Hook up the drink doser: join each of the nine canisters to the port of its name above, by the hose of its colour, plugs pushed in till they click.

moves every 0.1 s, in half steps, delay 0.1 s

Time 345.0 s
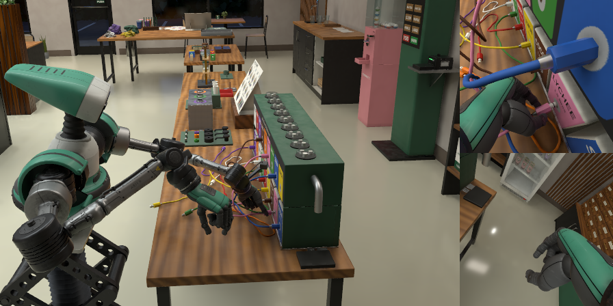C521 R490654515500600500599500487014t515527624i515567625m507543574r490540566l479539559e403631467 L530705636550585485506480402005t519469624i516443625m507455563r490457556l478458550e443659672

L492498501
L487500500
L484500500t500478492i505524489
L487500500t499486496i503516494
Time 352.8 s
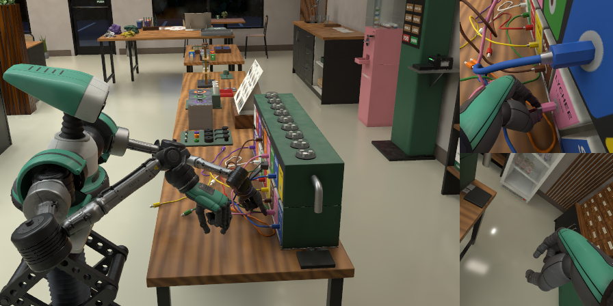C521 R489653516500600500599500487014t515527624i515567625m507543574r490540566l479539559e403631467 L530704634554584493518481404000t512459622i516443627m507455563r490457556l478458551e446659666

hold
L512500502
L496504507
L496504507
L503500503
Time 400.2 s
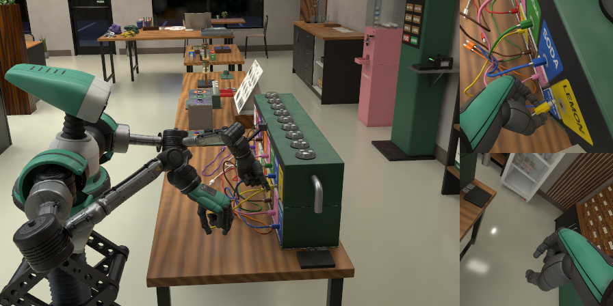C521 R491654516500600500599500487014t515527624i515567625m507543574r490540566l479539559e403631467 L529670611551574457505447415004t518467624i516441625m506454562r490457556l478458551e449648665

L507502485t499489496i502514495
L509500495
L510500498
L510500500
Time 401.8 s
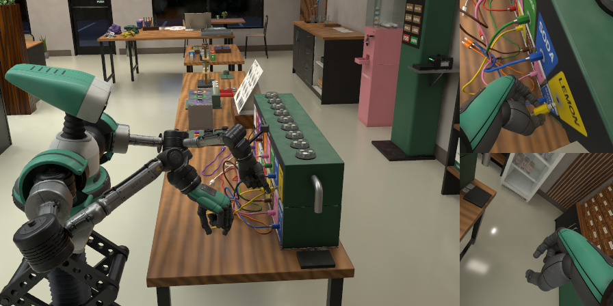C521 R491654515500600500599500487014t515527624i515567625m507543574r490540566l479539559e403631467 L530671609551574457505447415004t514467624i516442625m506455562r490457556l478458551e449648663

hold
hold
L506498505
L512498510
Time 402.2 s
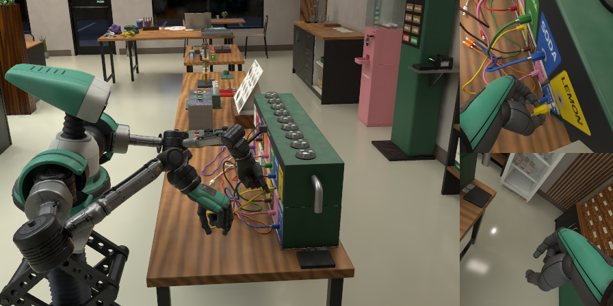C521 R491654515500600500599500487014t515527624i515567625m507543574r490540566l479539559e403631467 L530671609551574457505447415004t514467624i516442625m506455562r490457556l478458551e449648664

L514498509e500490503
L512500505
L510500503
L510500500
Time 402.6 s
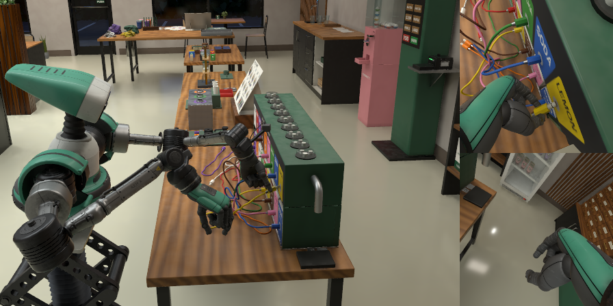C521 R491654515500600500599500487014t515527624i515567625m507543574r490540566l479539559e403631467 L532671611551574457505447415004t514467624i516442625m506455562r490457556l478458551e450646663

hold
Lt508472488
hold
hold
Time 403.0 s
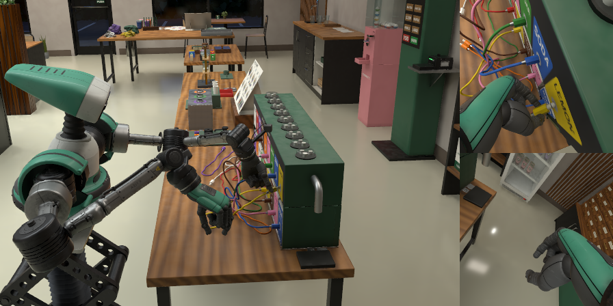C521 R490654515500600500599500487014t515527624i515567625m507543574r490540566l479539559e403631467 L533671611551574457506447415003t513467624i516442625m506455562r490457556l478458551e450646663

L496498499
L490498500
L484498500
L483500499
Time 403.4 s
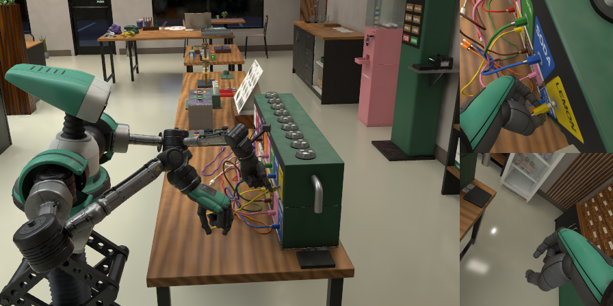C521 R491654515500600500599500487014t515527624i515567625m507543574r490540566l479539559e403631467 L531671610551574457505447415004t516467624i516442625m506455562r490457556l478458551e450647664

L487500500
hold
hold
hold
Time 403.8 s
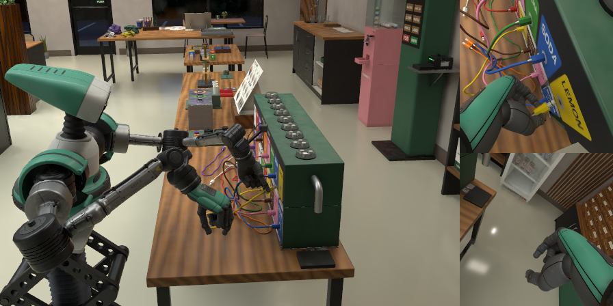C521 R491654515500600500599500487014t515527624i515567625m507543574r490540566l479539559e403631467 L530671610551574457505447415004t516467624i516442625m506455562r490457556l478458551e449648665

L497498500499504504500
L496496499498508512500
L494496498498510514500
L493498496498510514500
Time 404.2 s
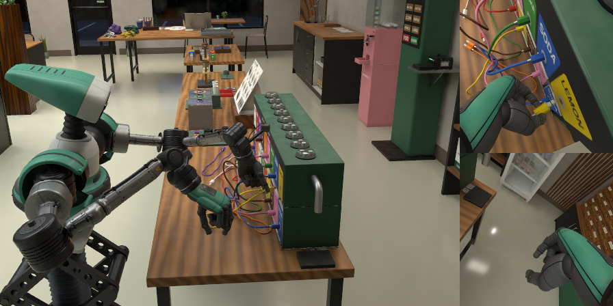C521 R491654516500600500599500487014t515527624i515567625m507543574r490540566l479539559e403631467 L529671610545577454505447415004t516467624i516442625m506455562r490457556l478458551e450647664

hold
L498498499
hold
hold
hold
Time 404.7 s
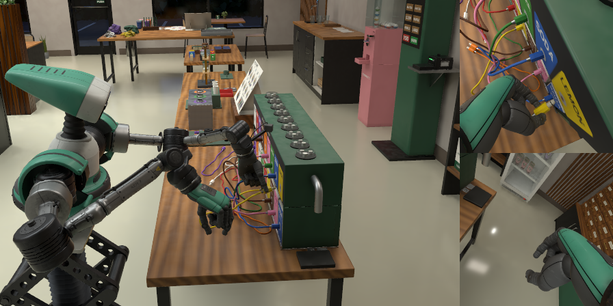C521 R491654515500600500599500487014t515527624i515567625m507543574r490540566l479539559e403631467 L528671610541578453505447415004t516467624i516442625m506455562r490457556l478458551e450646663

L493488502
L486476504
L483468504501502498500t503472488
L483470504
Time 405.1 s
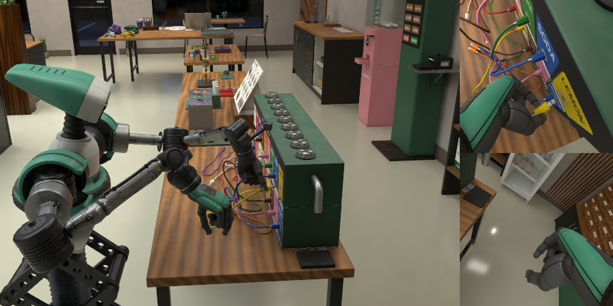C521 R491654515500600500599500487014t515527624i515567625m507543574r490540566l479539559e403631467 L527668610541578453505447415004t517467624i516442625m506455562r490457556l478458551e450645664

L492480504501500498500
hold
L500498500
hold
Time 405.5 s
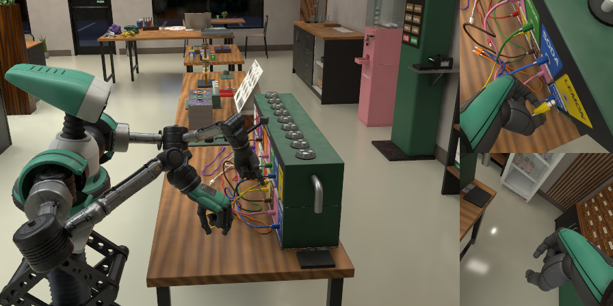C521 R491654515500600500599500487014t515527624i515567625m507543574r490540566l479539559e403631467 L525665611541578454504448415004t516467624i516442625m506455562r490457556l478458551e450644665

hold
hold
L506512499499500502500
L511524496
L515532494497500503500
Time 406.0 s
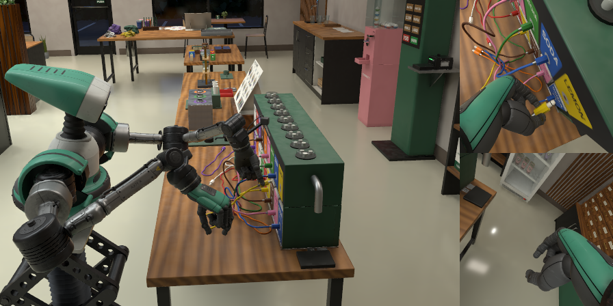C521 R491654515500600500599500487014t515527624i515567625m507543574r490540566l479539559e403631467 L526667610541578453504447415004t516467624i516442625m506455562r490457556l478458551e450645664

L515528494
L510518498
hold
hold
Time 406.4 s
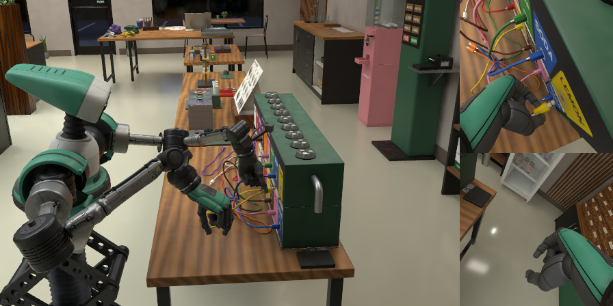C521 R491654515500600500599500487014t515527624i515567625m507543574r490540566l479539559e403631467 L528671610540578452505446416004t515467624i516442625m506455562r490457556l478458551e450647663

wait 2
L500500500
hold
L500500500502498501500
hold
L498498499500500500500
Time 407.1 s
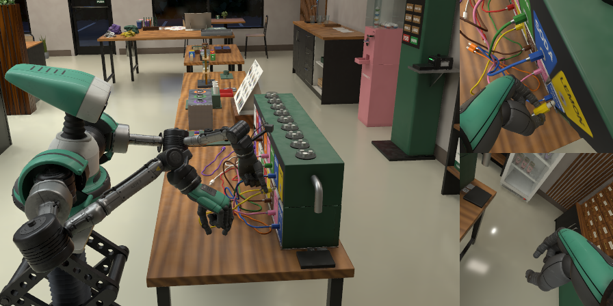C521 R491654515500600500599500487014t515527624i515567625m507543574r490540566l479539559e403631467 L528671610540579453505447415004t515467624i516442625m506455562r490457556l478458551e450646662

hold
L499500502
hold
hold
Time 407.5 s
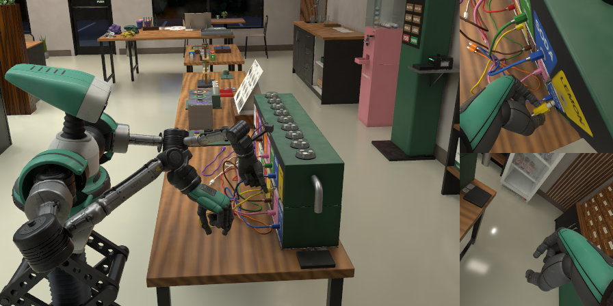C521 R491654515500600500599500487014t515527624i515567625m507543574r490540566l479539559e403631467 L528671610540579453505447416004t515467624i516442625m506455562r490457556l478458551e450647663

hold
hold
hold
hold
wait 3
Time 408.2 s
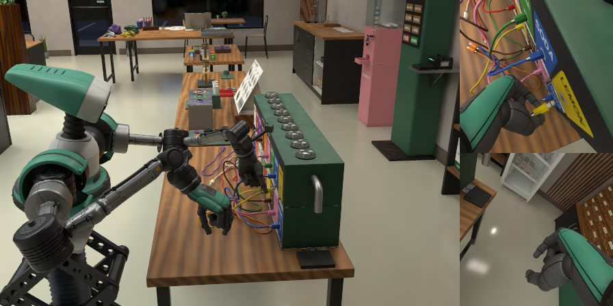C521 R491654515500600500599500487014t515527624i515567625m507543574r490540566l479539559e403631467 L528671610540579453505447416004t515467624i516442625m506455562r490457556l478458551e450647663

hold
hold
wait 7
L510498503e503488497
L520498504
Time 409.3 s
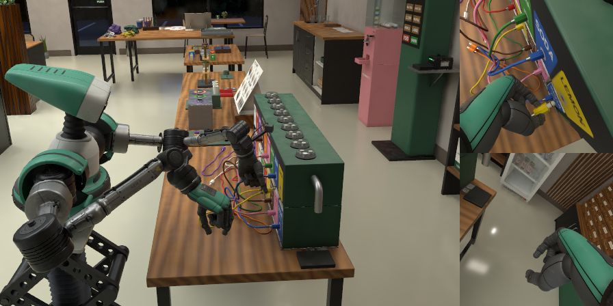C521 R491654515500600500599500487014t515527624i515567625m507543574r490540566l479539559e403631467 L528671610540579453505447416004t514467624i516442625m506455562r490457556l478458551e450646663

L520498504
L514500502
L513498500
L510498500t507472488
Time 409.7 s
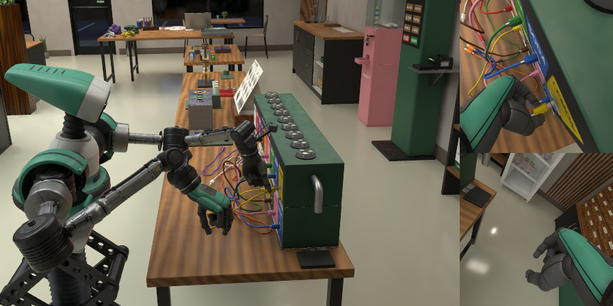C521 R491654515500600500599500487014t515527624i515567625m507543574r490540566l479539559e403631467 L532671610540579453505447416004t514467624i516442625m506455562r490457556l478458551e451644661

hold
L502500501
hold
hold
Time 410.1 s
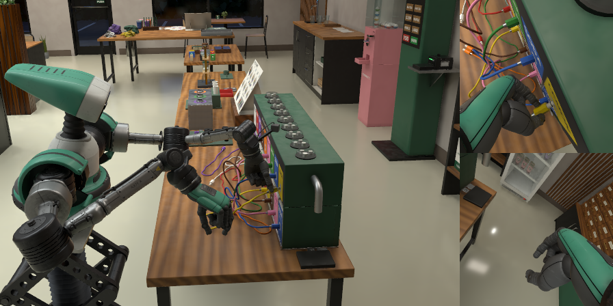C521 R491654515500600500599500487014t515527624i515567625m507543574r490540566l479539559e403631467 L533671610540579453505447416004t514467624i516442625m506455562r490457556l478458551e451644660

L499496502500498497500t508470486i506529485
L499494504499498494500t508468485i506530484
L498492506500496490500
L498490506500496490500
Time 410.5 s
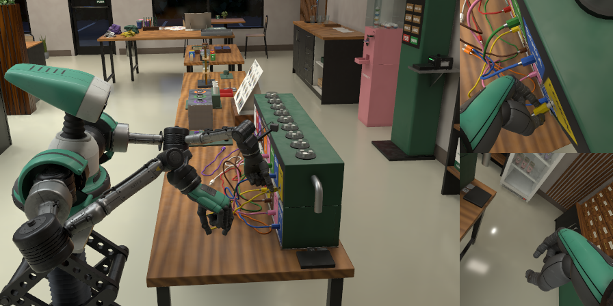C521 R491654515500600500599500487014t515527624i515567625m507543574r490540566l479539559e403631467 L533670611543577453504447416003t514467624i516442625m506455562r490457556l478458551e450645662

L503490505499498492500
L508492506
L510492503500496500500
L510492500500492503500
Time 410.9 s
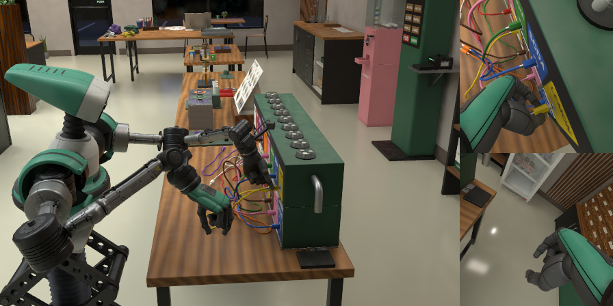C521 R490654515500600500599500487014t515527624i515567625m507543574r490540566l479539559e403631467 L534669612547576454504446416003t515466623i516441625m506455562r490457556l478458551e450645663

L513494497501490506500
L513500497501490506500
L513502497499492504500
L508500499
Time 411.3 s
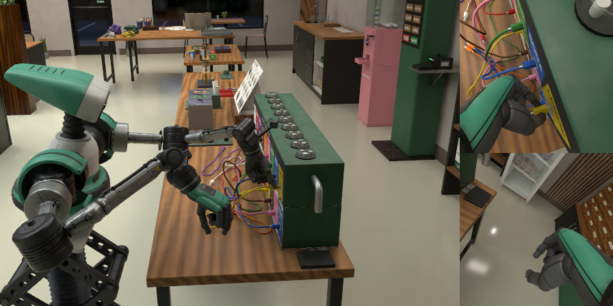C521 R490654515500600500599500487014t515527624i515567625m507543574r490540566l479539559e403631467 L535669612547577457510447416003t517466623i516441625m506455562r490457556l478458551e451642658

hold
hold
hold
L503500500t505473489i506528487
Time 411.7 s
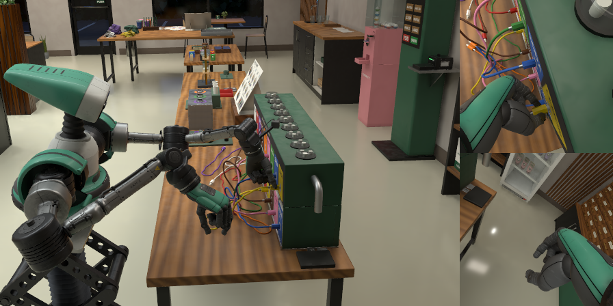C521 R490654516500600500599500487014t515527624i515567625m507543574r490540566l479539559e403631467 L535668612547577457512446416003t516466623i516441625m506455562r490457556l478458551e451642658

L500500500500498500500t502488496i502512496
L498502499503494497500t500501500i500499500
L498502499502490491500t500501500i500499500
L494504498502486488500t500502500i500499500
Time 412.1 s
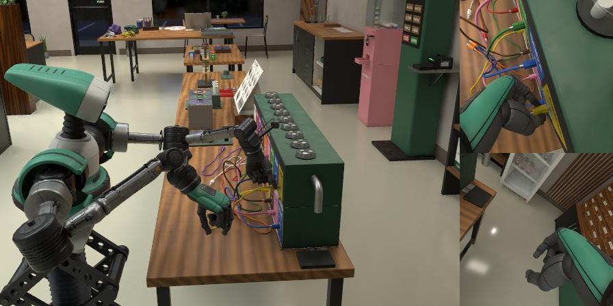C521 R491654515500600500599500487014t515527624i515567625m507543574r490540566l479539559e403631467 L535669612549577459513447416005t516467624i515439626m506454562r490457556l478458551e451643658

L486502498502486488500t501502500i500499500
L474504497t501503500i500499500
L466506498t500502500i500499499
L474506500t500501500i500499499
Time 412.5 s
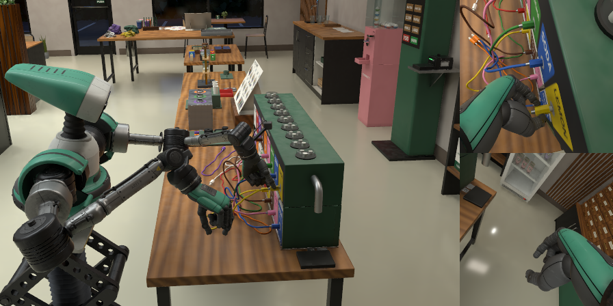C521 R491654515500600500599500487014t515527624i515567625m507543574r490540566l479539559e403631467 L532669611557574463516447417009t516470624i515437626m506454562r490457556l478458551e450646661

Lm500500502r500501502l500501501
Lt499500500m500500504r500502504l501502504
L500498500t499499501i500501501m500502512r500503510l501503509
Lt499497501i500503501
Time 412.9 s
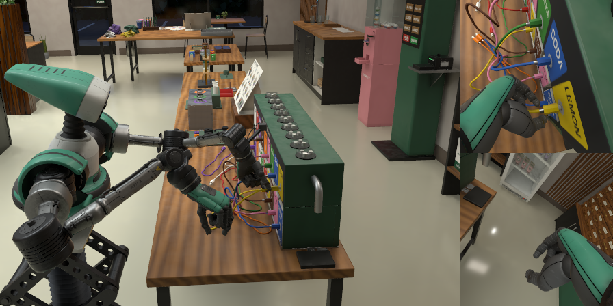C521 R491654515500600500599500487014t515527624i515567625m507543574r490540566l479539559e403631467 L530670611556574463516447417010t516470624i515436625m507455567r490459560l478460555e450647662

Li500504500
Lt500495500i501506500
L500500500t500495500i501506500
Lt500495500i501505500
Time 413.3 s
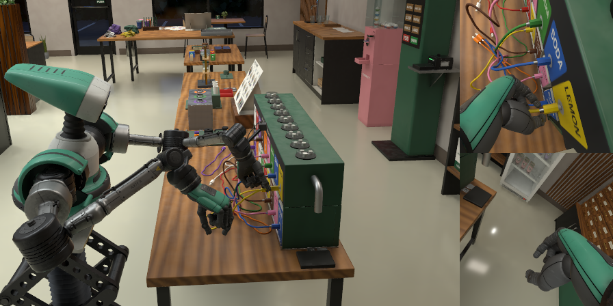C521 R491654515500600500599500487014t515527624i515567625m507543574r490540566l479539559e403631467 L530670611556574463516447417003t515466625i516441626m506457574r490460566l478461560e450647662

Lt499495500i500506500
Lt500495500i500501500
Lt500497499i500503499
Lt501487496i502515495m500500499r500499499l501499499
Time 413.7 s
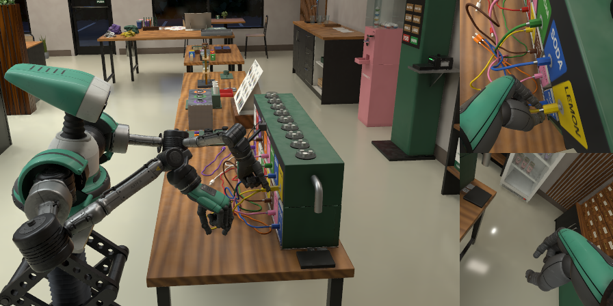C521 R491654516500600500599500487014t515527624i515567625m507543574r490540566l479539559e403631467 L530670611556574463516447417000t514464625i516444627m506457574r490460566l478461560e450647662

Lt502477491i504525490m500500497r500500497l501500497
Lt503473490i505526489
Lt502476491i504523490m500500497r500500497l501500497
Lt503474490i505526489m500500497r500500497l501500497
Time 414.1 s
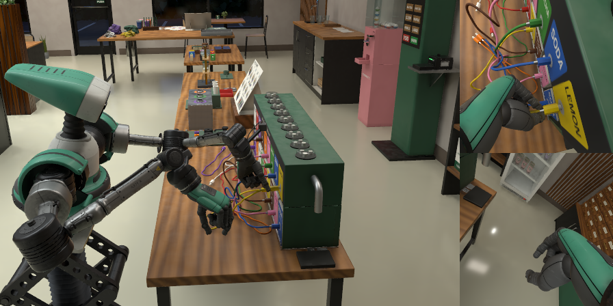C521 R491654515500600500599500487014t515527624i515567625m507543574r490540566l479539559e403631467 L530670611556574463516447417000t515463625i516446626m506456572r490460563l479461557e450647662

Lm500500497
Li505526488m500500497r500500497l500500498
Lt503473489i505527488m500500497r500499497l500500498
L504500501
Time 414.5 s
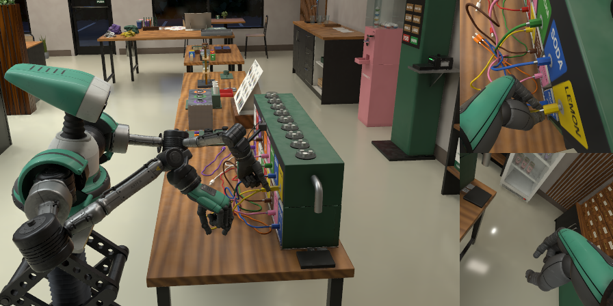C521 R491654515500600500599500487014t515527624i515567625m507543574r490540566l479539559e403631467 L530670611556574463516447417000t514462625i516445627m507456568r490460559l479461554e450647662

L504498501m500500497r500499498l500499498
L507496501t504473488i506529486m500500497r500499498e504488498
L511494499500498500500t504472488i506530486
L517494498m500499498r500499499l500499499
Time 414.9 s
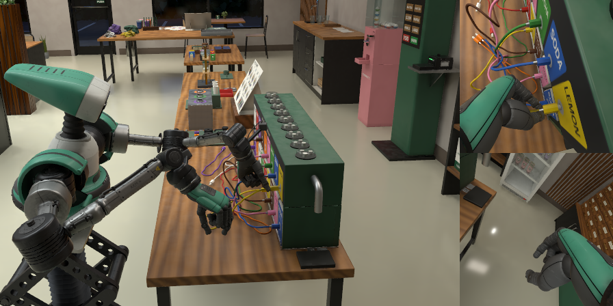C521 R490654515500600500599500487014t515527624i515567625m507543574r490540566l479539559e403631467 L530670611556574463516447417000t514462625i516445627m507456564r490459557l478460552e450646662

L522494495r500499499
L525494495
L528496495
L528500497
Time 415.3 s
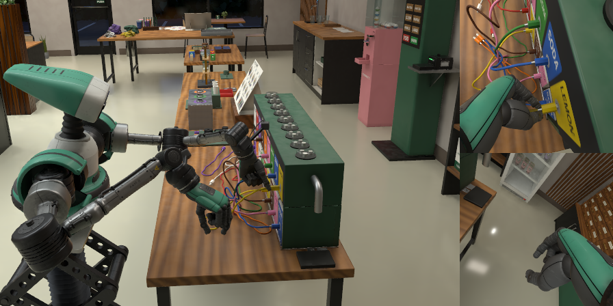C521 R490654516500600500599500487014t515527624i515567625m507543574r490540566l479539559e403631467 L531668611556575464517447417000t512460624i516443627m507455563r490458556l478459552e451644659

L525504498
L521502499
L522502502
L522498502
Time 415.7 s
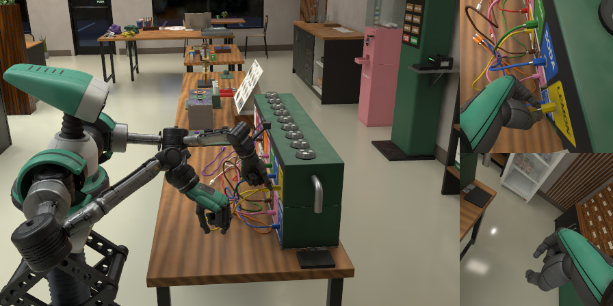C521 R489654516500600500599500487014t515527624i515567625m507543574r490540566l479539559e403631467 L532669611555575464517447417000t512459624i516443627m507455563r490458556l478459552e451644659

L522496502
L521496499
L523496498
hold
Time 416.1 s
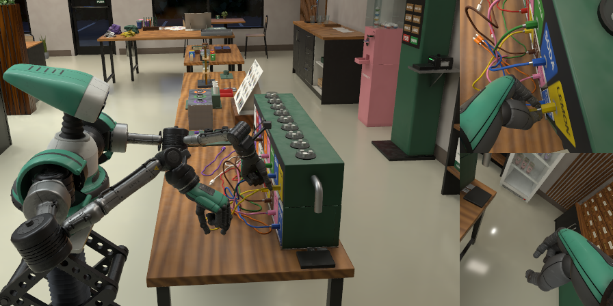C521 R490654515500600500599500487014t515527624i515567625m507543574r490540566l479539559e403631467 L532668611555575464518448417000t511459624i515442627m507455563r490458556l478459552e451644658

L521498499
L521500499
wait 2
L508500499501500498500t506478490i506530487r500499500
L497500500500500500500t505492496i503515494m500501504r500501502l500500502
L494500501500500500500t504508500i500498498m500501509r500502507l500501504
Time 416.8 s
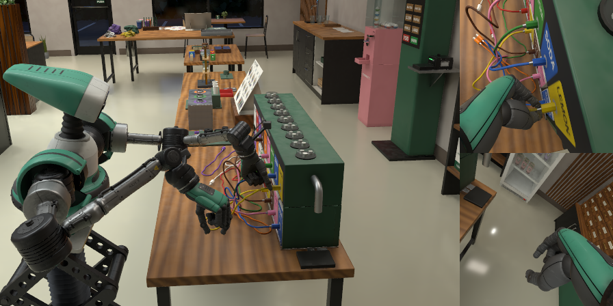C521 R490654515500600500599500487014t515527624i515567625m507543574r490540566l479539559e403631467 L532668611555576465518448417000t512459624i516442627m507455563r490458556l478459552e451644659

L493496502500500500500t503514500i499491498m500500507r500501505l501502507
L493486505t503514500i499489498m500500504r500501504
L491478511t501511501i499490499m500500502r500500502l501501504
L490474515t500504500i500497500m500500502r500500502
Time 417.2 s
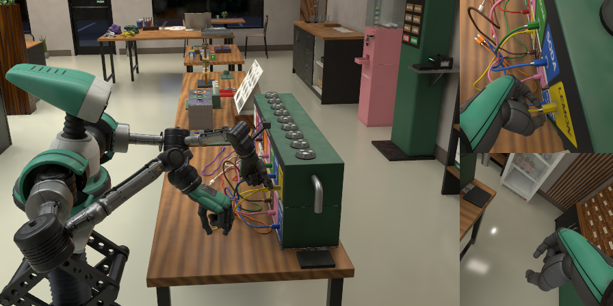C521 R491654515500600500599500487014t515527624i515567625m507543574r490540566l479539559e403631467 L531666612555576465518448417014t515474624i515433625m507456571r490460563l479461559e451644660

L485470518500502500500t500500501r500500502
L469468521502512504500t500498500i500502501m500500502r500500502
L456470528506522508500r500500502
L445474545511538512500e482488566
